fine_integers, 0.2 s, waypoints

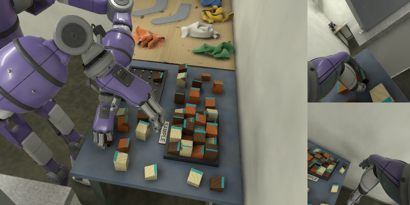R 563 -166 308, 0 0 -100, 100 0 0, 96, tips 15 -12 123, 21 106 124, 4 106 125, -13 107 122. L 387 -77 28, 0 0 -100, -18 98 0, 43, tips 15 -18 125, 24 -76 125, 6 -76 125, -10 -40 66. Base. Camera 732 -508 730, -24 66 -71, 94 34 -1
56252,-16572,30838,22209,22207,6,9600,1493,-1201,12307,2112,10563,12425,394,10632,12533,-1256,10667,12163,38684,-7690,2813,2798,-31246,8,4333,1491,-1752,12466,2374,-7601,12543,628,-7569,12530,-1006,-4005,6563,0,0,0

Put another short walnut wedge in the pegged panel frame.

56245,-16564,30861,22207,22212,15,9600,1492,-1200,12307,2112,10562,12425,393,10631,12533,-1256,10666,12164,38688,-7689,2413,2802,-31270,10,3380,1490,-2228,12465,2372,-7126,12539,628,-7069,12531,-1006,-4012,6550,0,1,0
